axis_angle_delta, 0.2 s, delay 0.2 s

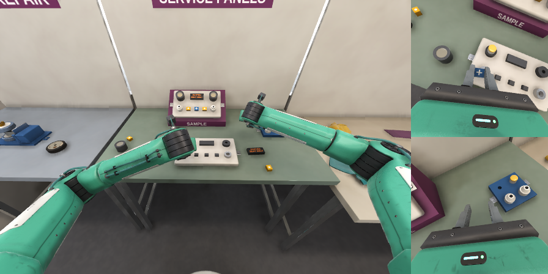R 776 -239 88, 71 -28 -65, -36 -93 0, 42. L 578 104 85, 66 15 -73, 21 -98 0, 23. Base. Head 0 40. Camera 141 0 515, 76 0 -64, 0 -100 0

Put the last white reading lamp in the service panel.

right position: 3.1 -10.0 -1.1; rotation: -0.13 -0.32 -0.94 6.4
left position: 0.8 -9.1 -1.1; rotation: -0.01 -0.02 -1.00 11.1; gripper: 0.0
base: 0.0 0.0 0.0
head: -0.1 0.0
